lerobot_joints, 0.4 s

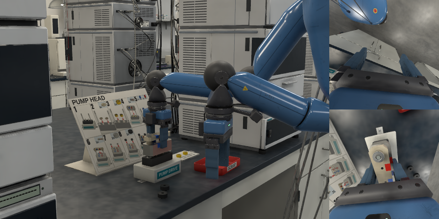R joints -14 27 69 0 -96 -59, 583 -95 119, 0 0 -100, -95 30 0, 46. L joints 21 -23 138 0 -115 -21, 266 287 181, 0 0 -100, 0 100 0, 94. Torso joints 790. Base. Camera 17 1274 506, 36 -92 -18, -93 -37 0
{"right_j1.pos": -13.5, "right_j2.pos": 26.8, "right_j3.pos": 69.2, "right_j4.pos": -0.1, "right_j5.pos": -96.1, "right_j6.pos": -59.1, "right_grip.pos": 49, "left_j1.pos": 21.4, "left_j2.pos": -22.9, "left_j3.pos": 137.7, "left_j4.pos": 0.1, "left_j5.pos": -114.6, "left_j6.pos": -21.3, "left_grip.pos": 100, "t1.pos": 790.4, "forward.pos": 0.0, "left.pos": 0.0, "turn_left.pos": 0.0}

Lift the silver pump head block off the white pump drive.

{"right_j1.pos": -13.6, "right_j2.pos": 27.9, "right_j3.pos": 80.6, "right_j4.pos": -0.1, "right_j5.pos": -108.3, "right_j6.pos": -59.0, "right_grip.pos": 38, "left_j1.pos": 21.4, "left_j2.pos": -23.0, "left_j3.pos": 137.7, "left_j4.pos": 0.1, "left_j5.pos": -114.4, "left_j6.pos": -21.3, "left_grip.pos": 100, "t1.pos": 790.9, "forward.pos": 0.0, "left.pos": -0.1, "turn_left.pos": 0.0}
